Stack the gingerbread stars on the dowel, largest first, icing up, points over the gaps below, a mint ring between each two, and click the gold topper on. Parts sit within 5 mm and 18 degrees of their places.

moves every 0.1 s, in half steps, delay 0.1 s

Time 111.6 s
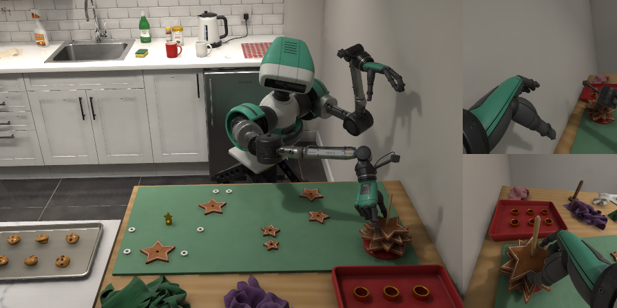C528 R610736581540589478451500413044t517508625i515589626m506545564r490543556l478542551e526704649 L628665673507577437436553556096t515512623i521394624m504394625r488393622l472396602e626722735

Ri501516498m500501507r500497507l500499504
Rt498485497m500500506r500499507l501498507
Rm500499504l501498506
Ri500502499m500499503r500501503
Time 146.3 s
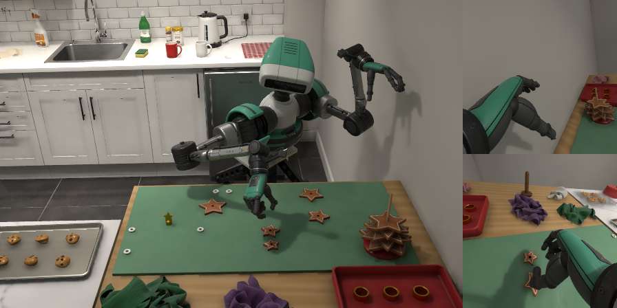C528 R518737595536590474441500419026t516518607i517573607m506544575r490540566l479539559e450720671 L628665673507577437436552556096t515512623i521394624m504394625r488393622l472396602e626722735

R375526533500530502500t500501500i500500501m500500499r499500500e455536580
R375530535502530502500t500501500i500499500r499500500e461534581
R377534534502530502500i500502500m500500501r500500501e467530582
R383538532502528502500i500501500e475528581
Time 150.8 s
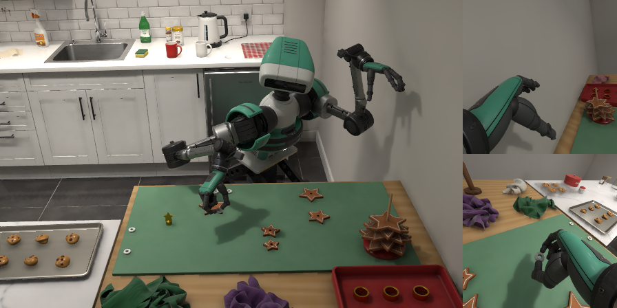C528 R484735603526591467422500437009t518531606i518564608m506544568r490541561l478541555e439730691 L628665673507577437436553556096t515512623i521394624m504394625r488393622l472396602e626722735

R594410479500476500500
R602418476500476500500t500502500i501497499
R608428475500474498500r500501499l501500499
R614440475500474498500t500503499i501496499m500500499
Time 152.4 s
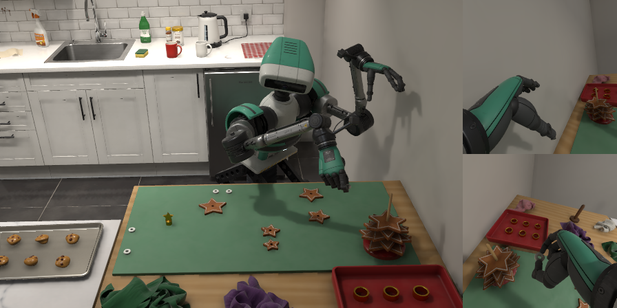C528 R584704582541591494483501401007t517531606i518563607m506545565r490542558l478541552e502699648 L628665673507577437436553556096t515512623i521394624m504394625r488393622l472396602e626722735

R606502476498482500500
R576502481498486498500
R545502487498492498500
R517498492
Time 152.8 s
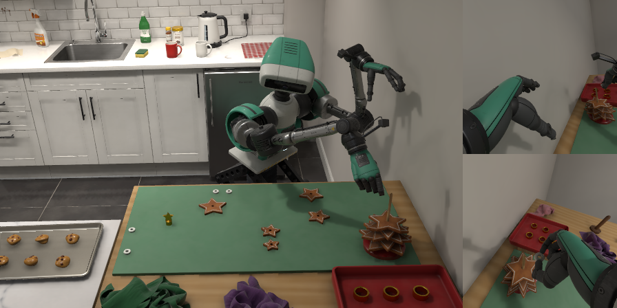C528 R607705578542591500497501400007t517531606i518563607m506545565r490542558l478541552e525696651 L628665673507577437436552556096t515512623i521394624m504394625r488393622l472396602e626722735

Ri500497499
R498498498t500503499i500498500m500499501r500500501l501499501
Rm500499502r500500502
Rl501499502
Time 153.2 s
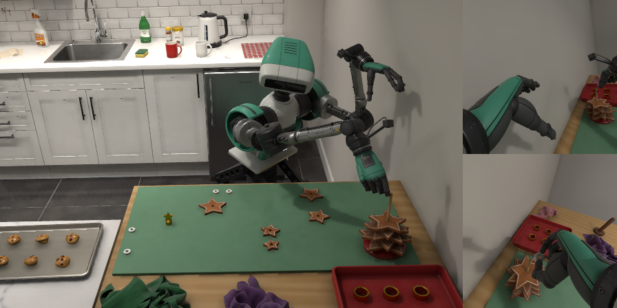C528 R609705577542591500498500400007t517532606i518563608m506545565r490542558l478541552e529696653 L628665673507577437436553556096t515512623i521394624m504394625r488393622l472396602e626722735

Rm500500502
hold
R498498500
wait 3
R498496500
hold
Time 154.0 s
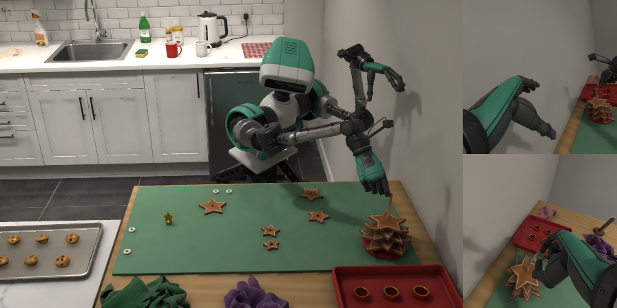C528 R609705577542591499498500400007t517532606i518563608m506544568r490542560l479540554e529696653 L628665673507577437436552556096t515512623i521394624m504394625r488393622l472396602e626722735

R500498500
hold
hold
R511500505
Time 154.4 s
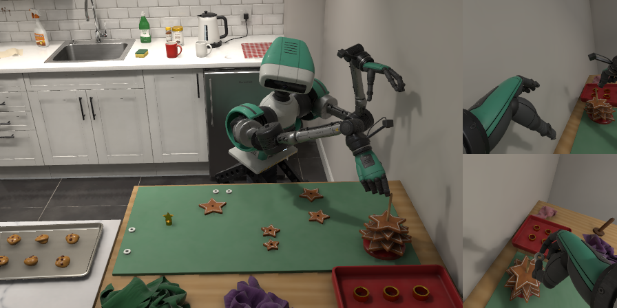C528 R609704576542591499498500400007t517532606i518563608m506544568r490542560l479540554e529696653 L628665673507577437436553556096t515512623i521394624m504394625r488393622l472396602e626722735

R519502510
R525504511
R523504509
R515502506
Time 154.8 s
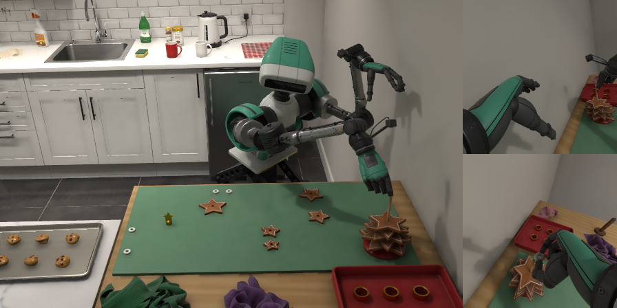C528 R612705578542591499498500400007t517532606i518563608m506544568r490542560l479540554e532696654 L628665673507577437436553556096t515512623i521394624m504394625r488393622l472396602e626722735

R504502502
R500508500
R500512500
R500514500
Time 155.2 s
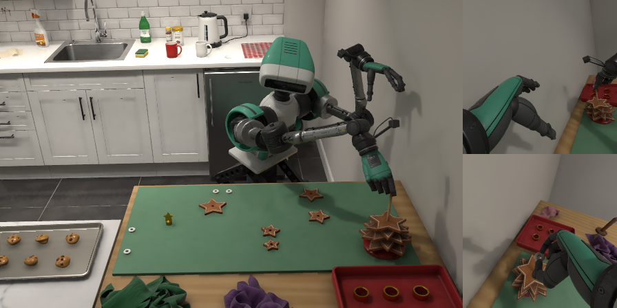C528 R614706578542591499498500400007t517532606i518563608m506544568r490542560l479540554e533696654 L628665673507577437436553556096t515512623i521394624m504394625r488393622l472396602e626722735

R498516500
R498516500
R500512500
R500506500
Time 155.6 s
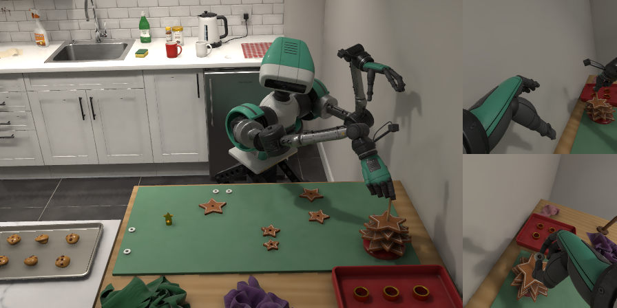C528 R614710578542591499498500400007t517532606i518563608m506544568r490542560l479540554e531698653 L628665673507577437436552556096t515512623i521394624m504394625r488393622l472396602e626722735

hold
hold
hold
hold
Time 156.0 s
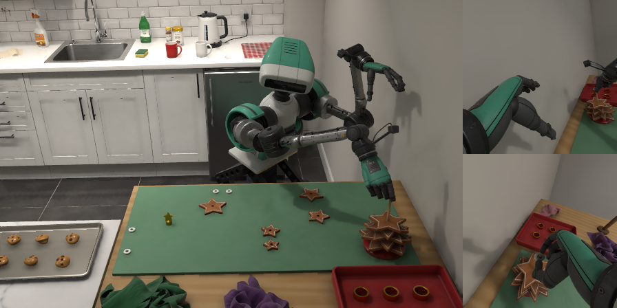C528 R614710578542591499498500400007t517532606i518563608m506544568r490542560l479540554e531698652 L628665673507577437436553556096t515512623i521394624m504394625r488393622l472396602e626722735

R500510502
R500522502
R500540500
R500554500e476522487
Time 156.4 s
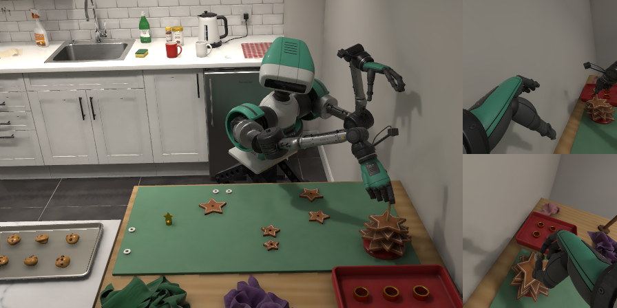C528 R614714578542591499498500400007t517532606i518563608m506544568r490542560l479540554e529700652 L628665673507577437436552556096t515512623i521394624m504394625r488393622l472396602e626722735

R500564502e470524487
R498566502
R500560500
R500548500
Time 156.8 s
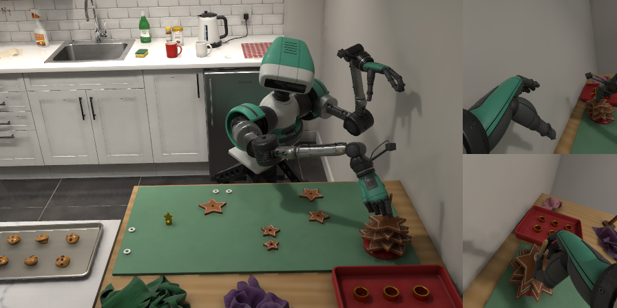C528 R614727579542591499498500400007t517532606i518564608m506544568r490542560l479540554e524705649 L628665673507577437436553556096t515512623i521394624m504394625r488393622l472396602e626722735

R500532502
R500520502
hold
R500506500t501502499i501496498r500500501
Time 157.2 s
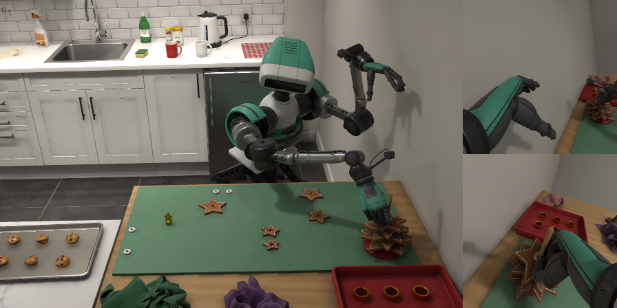C528 R614733579543590499498500400008t517532606i517564608m506544568r490542560l479540554e522709648 L628665673507577437436553556096t515512623i521394624m504394625r488393622l472396602e626722735

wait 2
Rt500503499m500500499r500500499
Rt500504499i501495498r500500498l500501499
Rt500503499i500496498m500500499
Rt500501500i500499500r500500501l501500500
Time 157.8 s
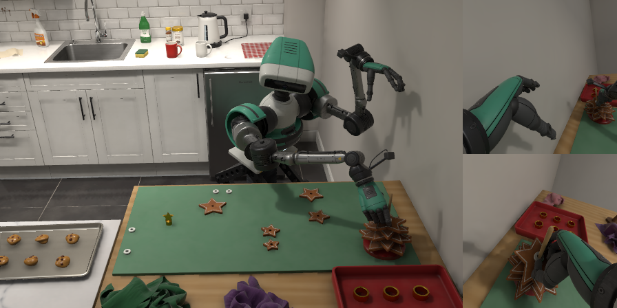C528 R614733579542591499498500400008t518531606i518564608m506544567r490542560l479540554e522709648 L628665673507577437436553556096t515512623i521394624m504394625r488393622l472396602e626722735

R502500500t500499500i500501500m500500501l500499501
R500498500i500501500
Rt500498500i500502500
R500498500t500497501i500502500
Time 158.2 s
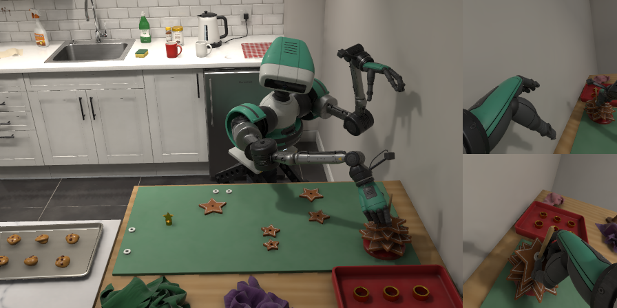C528 R614734579542591499498500400010t518530606i518565608m506544567r490542560l478540554e522709648 L628665673507577437436553556096t515512623i521394624m504394625r488393622l472396602e626722735

R500496500t499493501i499506500m500500501r500500501l501500501
R496484500t499493501m500500504r500499503l501499502
R488468501500498500500t499495500m500500505r500498503l501499503
R464456502500488500500r500499503
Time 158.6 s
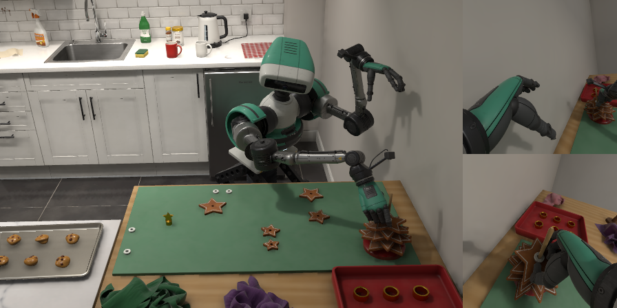C528 R614732578542591499498500400019t518524607i517571608m506544569r490541562l479540556e522708648 L628665673507577437436552556096t515512623i521394624m504394625r488393622l472396602e626722735

R434452506500478500500t499498500i500502500m500500503r500500502l500500502
R405458515500470500500t498493501i499507500r500500502
R386470527500464500500t498488509i499512509l500500502e373506499
R380484540500460500500t499486514i499512515
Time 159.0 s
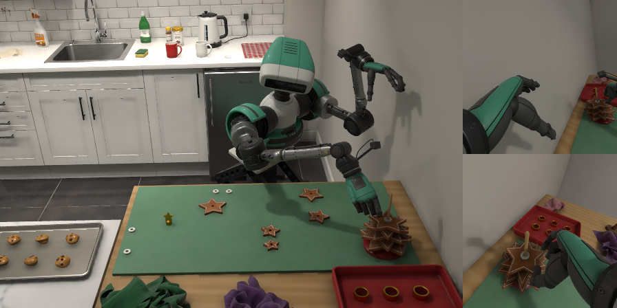C528 R602723580542591505512500401025t516519607i516574608m506544574r490540565l479539558e509708646 L628665673507577437436552556096t515512623i521394624m504394625r488393622l472396602e626722735

R381492548502460500500t500489514
R383498552502460502500t500494508i500505506
R383498552502460502500
R383500552502460500500
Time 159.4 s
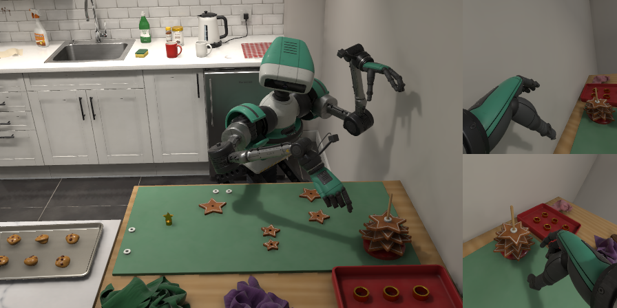C528 R576721589539591516539499408047t515504623i515588623m506544574r490540566l479539560e483711649 L628665673507577437436553556096t515512623i521394624m504394625r488393622l472396602e626722735

R381498552502460500500
R381502552502460502500
R383504554502460502500
R385510554502460500500
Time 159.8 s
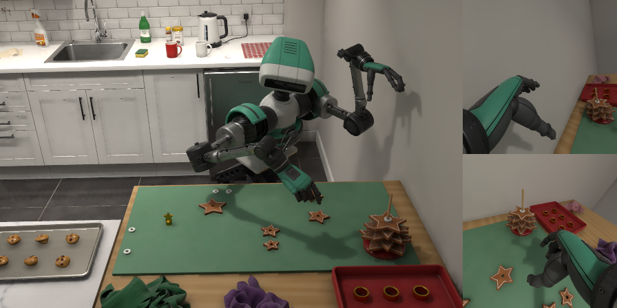C528 R551721600533591526563499422048t515504624i515590624m506544574r490540566l479539560e464714658 L628665673507577437436552556096t515512623i521394624m504394625r488393622l472396602e626722735

R385514552502460500500
R385522552502460502500e449510550
R385526552502460502500e459516545
R387534549502458502500
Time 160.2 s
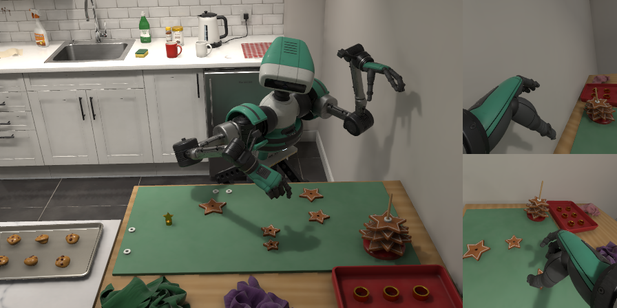C528 R527724612524591534582499443048t515504624i515590624m506544574r490540566l479539560e451716670 L628665673507577437436553556096t515512623i521394624m504394625r488393622l472396602e626722735

R389538549502458502500
R389544549502460502500
R391546549502460500500
R393550551502460500500
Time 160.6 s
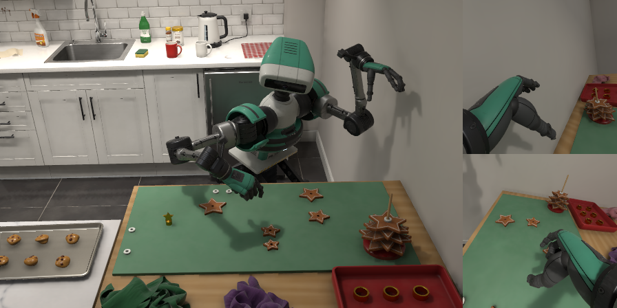C528 R503732622513591540595500468048t515504624i515589624m506544574r490540566l479539560e443719680 L628665673507577437436552556096t515512623i521394624m504394625r488393622l472396602e626722735

R395552548500462502500e482512534
R399552546500462502500e485510530
R408548543502466502500e487492528
R431536532502474502500e490476521
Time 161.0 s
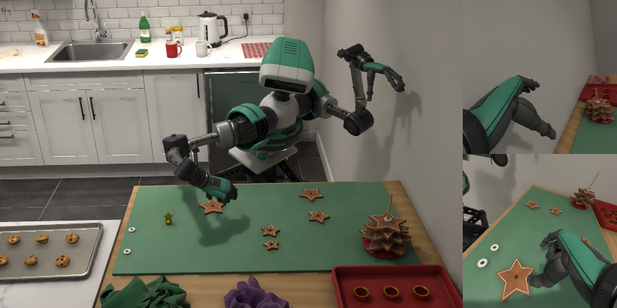C528 R481742632502591541600499496048t515504624i515589624m506544574r490540566l479539560e439721688 L628665673507577437436552556096t515512623i521394624m504394625r488393622l472396602e626722735

R456522521502482502500e494476517
R479510508e498484504
R492504503
R500502500
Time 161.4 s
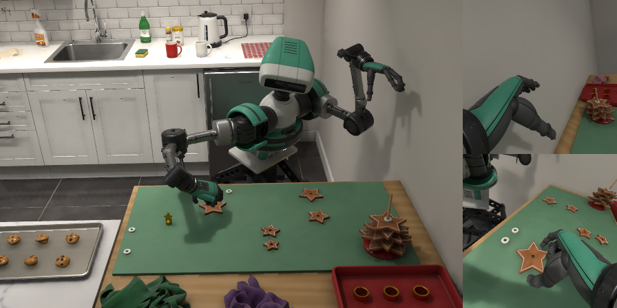C528 R470748637496591542600500509048t515504624i515589624m506544574r490540566l479539560e437716691 L628665673507577436436553556096t515512623i521394624m504394625r488393622l472396602e626722735

hold
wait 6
Ri500501500
Rt500496500i500505501
Rt500490501i500510501
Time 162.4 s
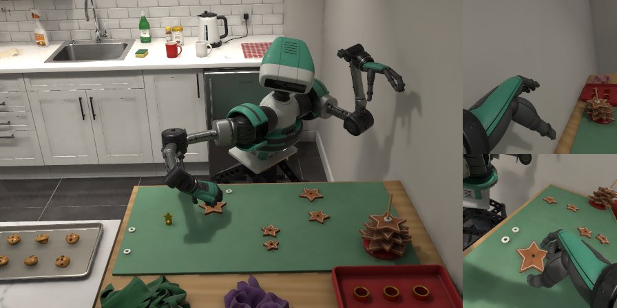C528 R470748637496591542600500509048t515504624i515590624m506544574r490540566l479539560e437716691 L628665673507577437436553556096t515512623i521394624m504394625r488393622l472396602e626722735

Rt500486500i500513500
Rt500488499i500510499
hold
hold
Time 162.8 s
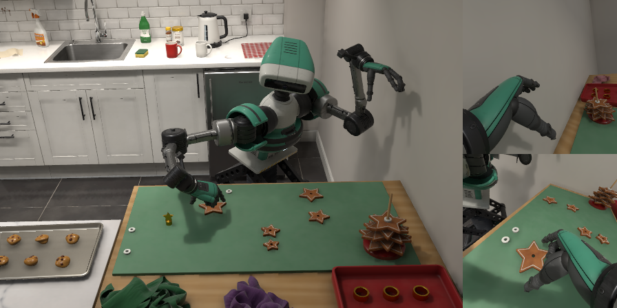C528 R470748637496590542600500509071t515489623i515605624m506544574r490540566l479539560e437716691 L628665673507577437436553556096t515512623i521394624m504394625r488393622l472396602e626722735

hold
hold
R502502502t500505501i500495501
Rt500511501i500489501
R504502502t500515501i500488501
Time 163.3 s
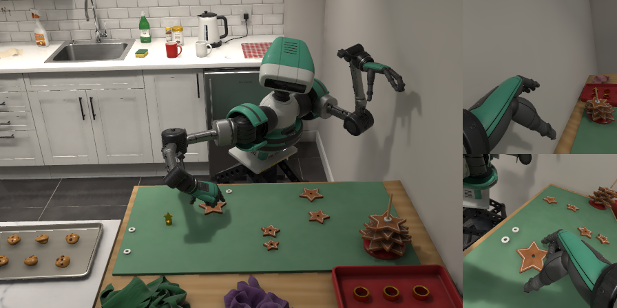C528 R470748637496591542600500509066t515491624i515600626m506544574r490540566l479539560e437716691 L628665673507577437436553556096t515512623i521394624m504394625r488393622l472396602e626722735

R504504500t500508500i500492499
R506504499t500506500i500498499
R506504501t500504500i500499500
R506504501t500502500
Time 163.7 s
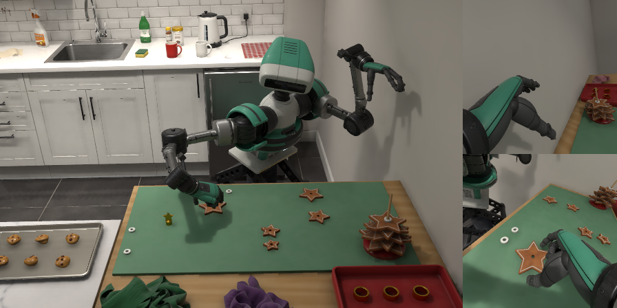C528 R471749637496590542600500509049t516503624i515590625m506544574r490540566l479539560e437716691 L628665673507577437436553556096t515512623i521394624m504394625r488393622l472396602e626722735

R504504502
R504504502
R504504502
R506504501
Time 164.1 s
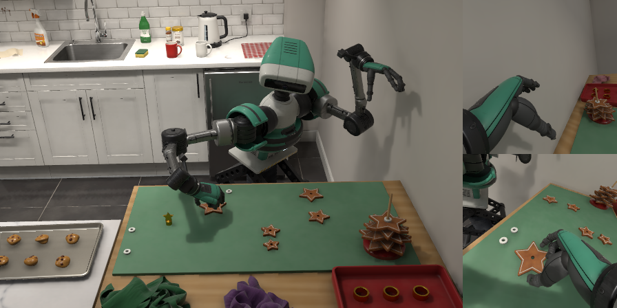C528 R472750637496590542600500509047t516504624i515590626m506544574r490540566l479539560e437717692 L628665673507577437436553556096t515512623i521394624m504394625r488393622l472396602e626722735

R506504501
R504504500
R504504500
R504504502
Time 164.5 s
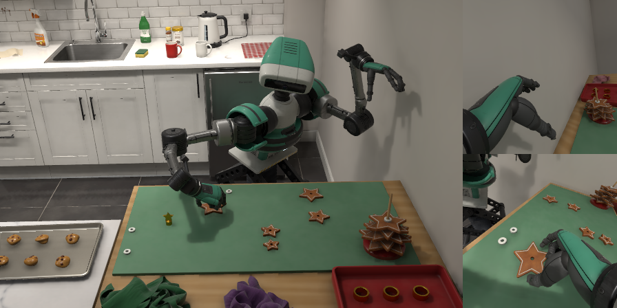C528 R473751637496590542600500509047t516504624i515590626m506544574r490540566l479539560e437717692 L628665673507577437436553556096t515512623i521394624m504394625r488393622l472396602e626722735

R504506502
R504512502
R504518502
R502518502
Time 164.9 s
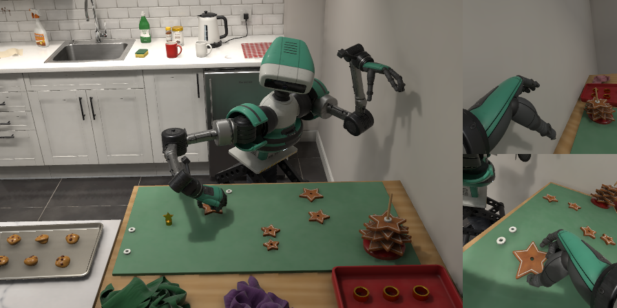C528 R474753637496590543600500509047t516504624i515590626m506544574r490540566l479539560e437717692 L628665673507577437436553556096t515512623i521394624m504394625r488393622l472396602e626722735

R500516500
R500510500
hold
Rt499500500
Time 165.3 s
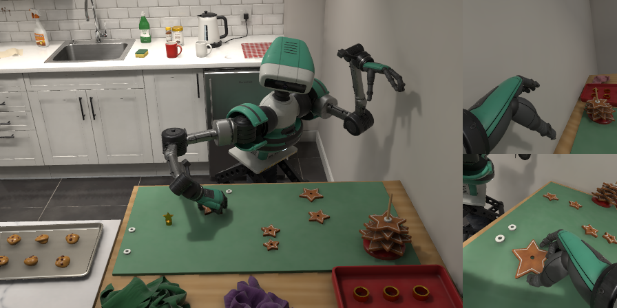C528 R475756637497591542600500509048t516504624i515589626m506544574r490540566l479539560e437717692 L628665673507577437436553556096t515512623i521394624m504394625r488393622l472396602e626722735

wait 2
R500502500t499506500i499496499
Rt499512500i499490500
Rt499513500i499488500
Rt499512500i500487500
R498502500t499510500i500488500
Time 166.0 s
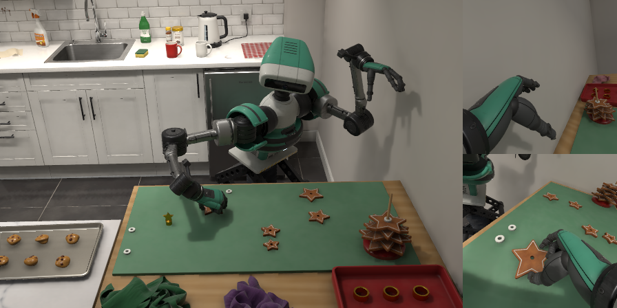C528 R475756637496591542600500509038t516512624i515584625m506544574r490540566l479539560e437717692 L628665673507577437436553556096t515512623i521394624m504394625r488393622l472396602e626722735

Rt500502500i501497500
Rt500509499i501491499m500500497r500501498l500501498
Rt501515498i502484498r500500497l501500497
Rt500516498i501483498m500500497r500500497l501501497
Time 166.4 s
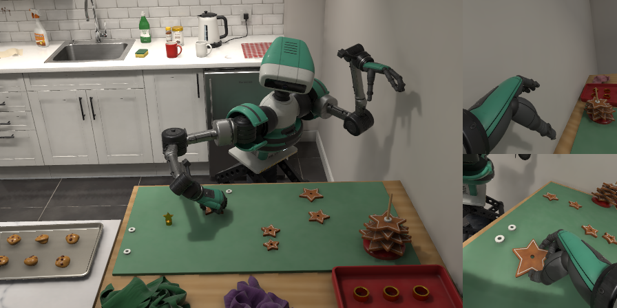C528 R475756637496591542600500509035t516514624i515583625m506544572r490541565l478539559e437717692 L628665673507577437436553556096t515512623i521394624m504394625r488393622l472396602e626722735

Rt500518497i501481498m500500497r500500497l501501497
Rm500500497r500500497
R500500500m500500497r500500497l500500498
R500488500m500500497r500500497l500500498
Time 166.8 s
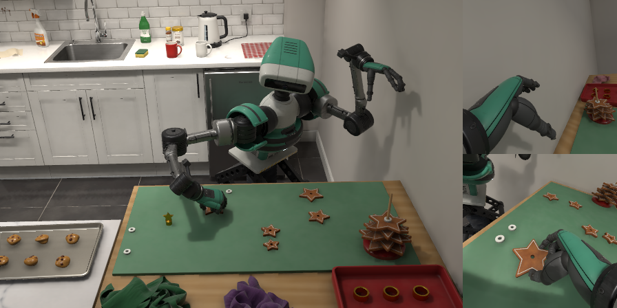C528 R475756637496591542600500509033t516515624i515582625m506544569r490540561l479540555e437717692 L628665673507577437436553556096t515512623i521394624m504394625r488393622l472396602e626722735

R508472497498502500500
R529460487498514500500m500500497r500501497l500501498
R554456476500528500500
R578454463500542500500m500500497l500501498
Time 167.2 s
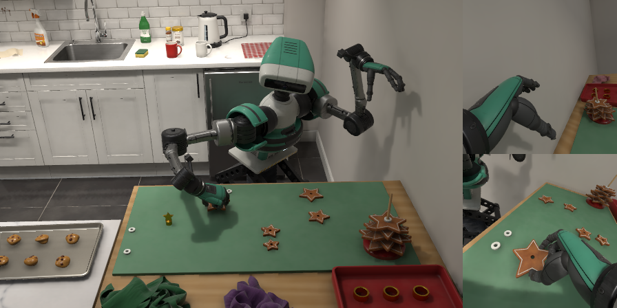C528 R479750635499591542600500502034t516514624i515582625m506544565r490541558l478541553e437716691 L628665673507577437436553556096t515512623i521394624m504394625r488393622l472396602e626722735

R595452455500550500500
R603448450500554498500m500501499r499501499
R605448450500556498500e510500479
R605448452500556498500e511500477
